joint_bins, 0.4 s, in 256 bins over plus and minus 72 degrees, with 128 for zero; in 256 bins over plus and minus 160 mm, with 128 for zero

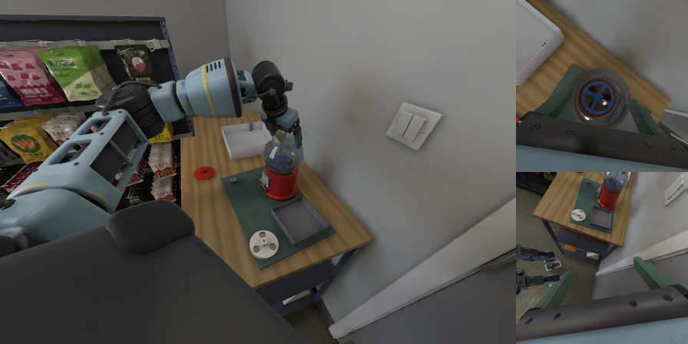R joints 43 131 14 142 -29 42 -50, 310 -193 1215, 38 50 -78, 92 -11 38, 110. L joints 123 52 -91 93 -98 75 35, 617 309 1086, 45 -6 -89, -12 -99 0, 101. Torso joints 447. Base. Head 39 40. Camera 156 54 1370, 60 48 -64, 63 -78 0

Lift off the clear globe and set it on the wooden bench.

128 128 128 128 128 128 128 255 128 128 128 128 128 128 128 195 128 128 128 128 128 128
